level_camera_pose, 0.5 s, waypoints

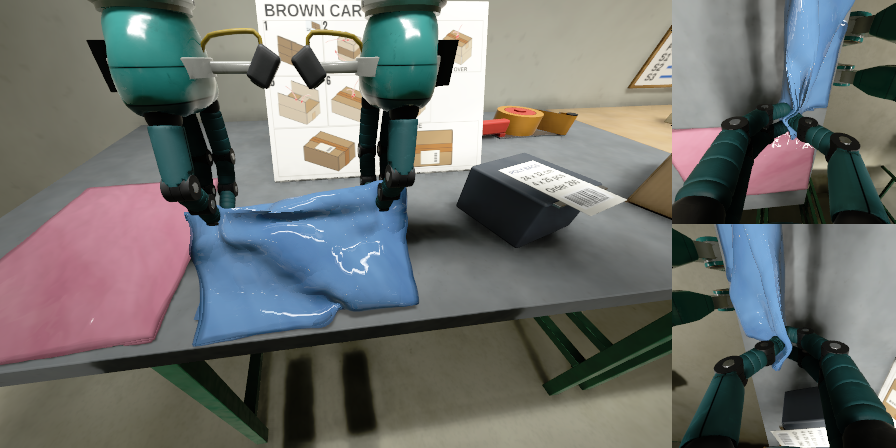R 51 142 217, 2 99 -10, -12 10 99, 0, tips 0 -7 145, 12 4 146, -12 5 146. L -125 141 196, 1 99 -10, 12 -10 -99, 0, tips 0 12 145, 12 -1 146, -12 -1 146. Base. Head -7 40. Camera 235, 0 65 76, 100 0 0
R513535304502599490488510599000t500500500i500500500m500500500 L469535299501599490512490401000t500500500i500500500m500500500 B500500500 E500500

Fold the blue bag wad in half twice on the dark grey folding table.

R511545318501600491488510599000t500525485i500481490m500480490 L467544313500600490512490401000t500476487i500518490m500520489 E501500
